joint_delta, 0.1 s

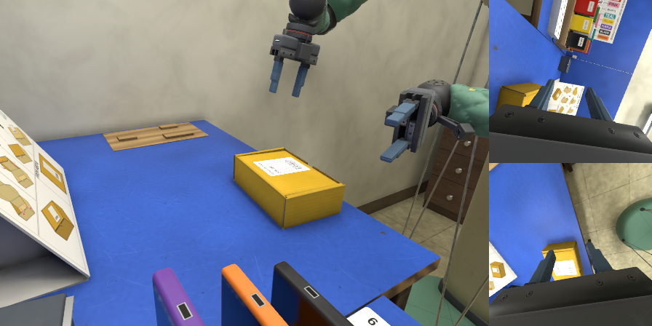R joints 27 50 -51 123 42 -88 140, 604 -227 995, 21 3 -98, -97 -11 -21, 60. L joints 16 29 -73 115 -56 -100 1, 555 91 969, 88 43 -18, 16 8 98, 60. Torso joints 945. Base. Camera 979 497 1145, -32 -86 -40, -94 34 3

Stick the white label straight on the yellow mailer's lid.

R500500500500500500500500 L501498500497498498500500 B500500500
